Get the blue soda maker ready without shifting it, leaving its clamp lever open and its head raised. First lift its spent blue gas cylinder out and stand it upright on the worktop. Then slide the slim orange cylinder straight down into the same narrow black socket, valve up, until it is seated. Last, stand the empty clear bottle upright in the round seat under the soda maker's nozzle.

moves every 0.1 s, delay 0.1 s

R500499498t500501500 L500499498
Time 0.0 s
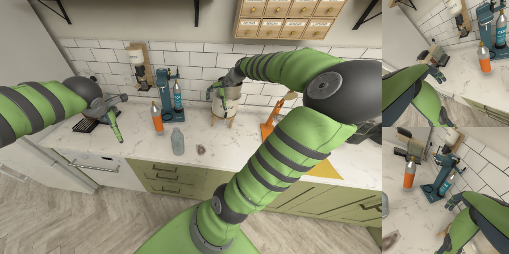C545 R541604405500600500442500581118t515472641i523610644m506610644e566527294 L425595343500600500558500419118t515527641i523390644m506390644e418525228

R497500502500501500500t500506502i500494500m500494500 L498497497
R493503508500503501500t500511502i500488500m500488500 L496494495
R487507518501507503500t500511504i500488500m500488500 L492489492
R480511527501512505500t500506501i500490500m500489500 L487484489
R476514534501516507500t500503499i500495500m500495500 L483479486
R474515536502519509500t500501499i500497500m500497500 L480475484
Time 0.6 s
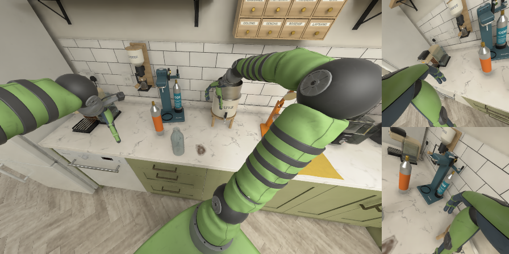C545 R537607412497600500449498586096t515485645i523595644m506595644e564528301 L422592341500600500558500419118t515527641i523390644m506390644e417524224

R475514534503521511500m500499500 L479473483
R477513531503521512500t500501502 L480473483
R479512528503521514500t500504501 L483477484
R480511526503521515500t500506502i500497500m500498500 L486482487
R482511524504520515500t500501500i500499500m500499500 L491489492
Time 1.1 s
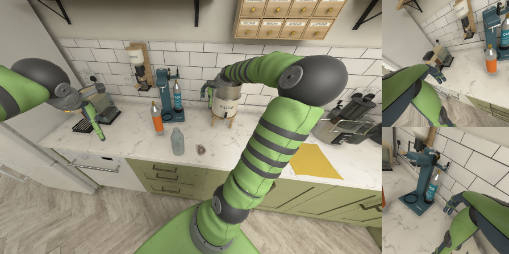C545 R527613426482598506476490596093t515486645i523594644m506594644e561530311 L415582335500600500558500419118t515527641i523390644m506390644e415524217

R482511523504520516500t500501498 L495494495
R483511523504519517500i500501500m500501500 L498497497
R483511523503518518500
R483511523503517518500
R484510522503516518500
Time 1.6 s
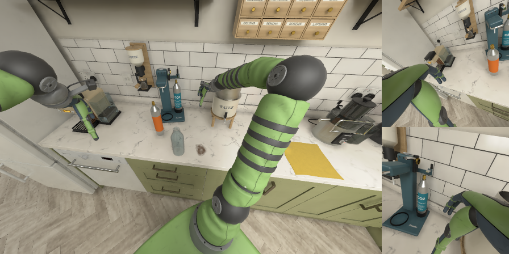C545 R519617437463591518505483598090t515488643i523593644m506593644e559532318 L413580334500600500558500419118t515527641i523390644m506390644e415524217

R484510522504515518500
R485510522504514518500
R485510522503514519500
R484510523503514521500
R483510524503514522500
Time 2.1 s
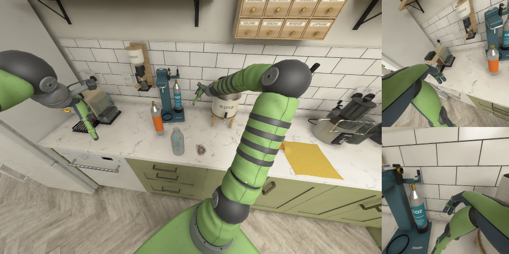C545 R512621447447579531530483594090t515488643i523593644m506594644e564538327 L413580334500600500558500419118t515527641i523390644m506390644e415524216

R482510525504513522500e513526532
R480511527504513522500e511529535
R478513530504512523500e509534539
R475515533503511522500e507539542
R474517537503510521500
